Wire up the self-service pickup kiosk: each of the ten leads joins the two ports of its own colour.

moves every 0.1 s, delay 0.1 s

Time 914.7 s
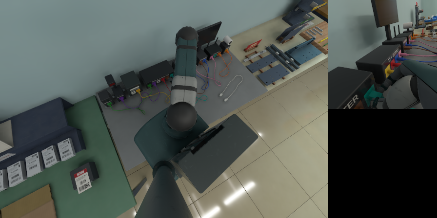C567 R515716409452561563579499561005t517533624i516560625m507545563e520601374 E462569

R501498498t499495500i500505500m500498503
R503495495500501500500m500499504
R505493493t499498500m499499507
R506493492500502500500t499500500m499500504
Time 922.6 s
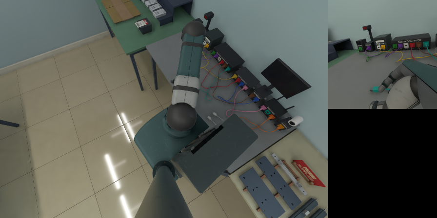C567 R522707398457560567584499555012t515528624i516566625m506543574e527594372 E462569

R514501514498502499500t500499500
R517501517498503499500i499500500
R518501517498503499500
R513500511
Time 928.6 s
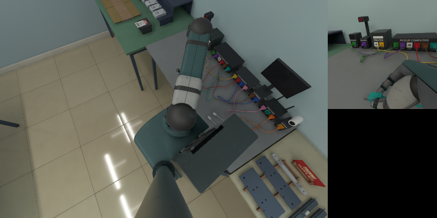C567 R534711418461569561585502552004t516534625i516559626m507545563e531589370 E462569

R510483493494502501500
R510483493495502501500
R506489496
R503495498498501500500
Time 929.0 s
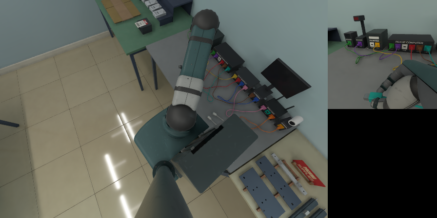C567 R537705415462572558587506549004t516534625i516559626m507545563e533580366 E462569

R506491496496501501500
R510483493495502501500
R512480492494503501500
R510482493494502501500
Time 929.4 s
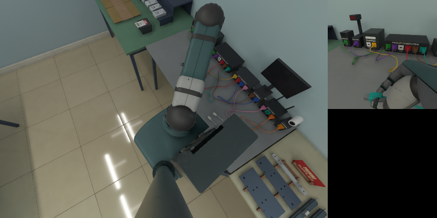C567 R540700413462575555588510547004t516534625i516559626m507545563e534574363 E462569

R509485495495502501500t501510497
R507488495497502501500
R504493497498501500500
R501498499499500500500
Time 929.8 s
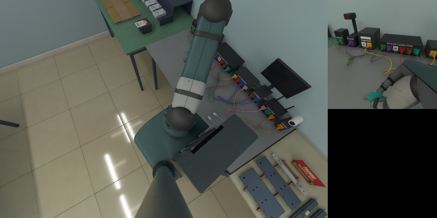C567 R544695410462577551589514544004t516534625i516559626m507545563e535565357 E462569

hold
hold
hold
B501500497
B504500491
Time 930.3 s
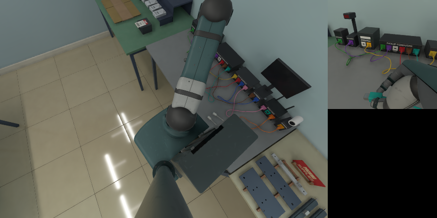C567 R544695410462578550589514544004t516534625i516559626m507545563e535564357 E462569

B507500483
B510500476
R501500500 B513500469
B516499462
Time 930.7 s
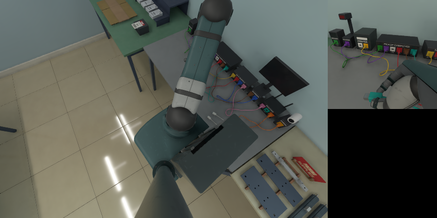C567 R544695410462578551589514544004t516534625i516559626m507545563e535564357 E462569

B518499456
B521499451
B523499445
Rt502510497i501491497 B526499439
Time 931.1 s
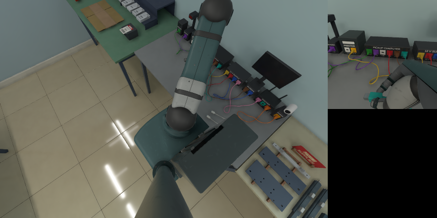C567 R544694410463578551589514544004t516534625i516559626m507545563e535564357 E462569

B528498434
R501500500 B530498430
B531498425
B532498423
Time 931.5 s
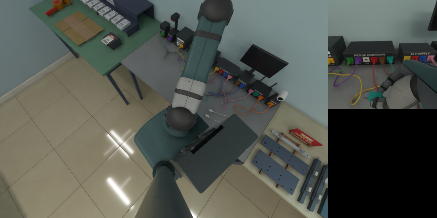C567 R544694410463578551589514544004t518534625i516559626m507545563e535564357 E462569

B534497418
B535497415
B536497414
R501500500 B537497413
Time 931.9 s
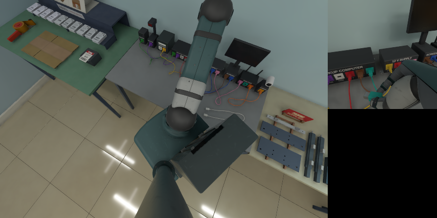C567 R544694410463578551589514544004t518534625i516559626m507545563e535564357 E462569

B537497412
B537497411
B537497411
B537496411
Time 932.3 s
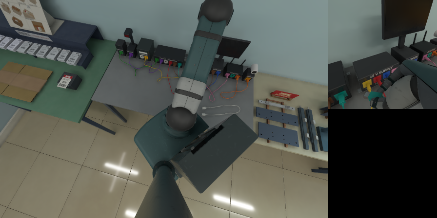C567 R544695410463578551589514544004t518534625i516559626m507545563e535564357 E462569

Rt499510497 B537497413
B536497416
B534497419
B533497420
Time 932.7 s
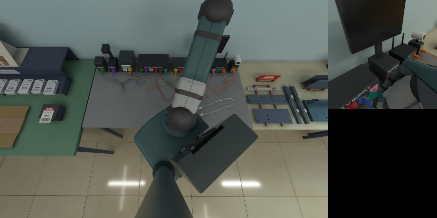C567 R544695410463578551589514544004t517534624i516559626m507545563e535564357 E462569

B532497426
R500500500 B530497430
B528497434
B526498438
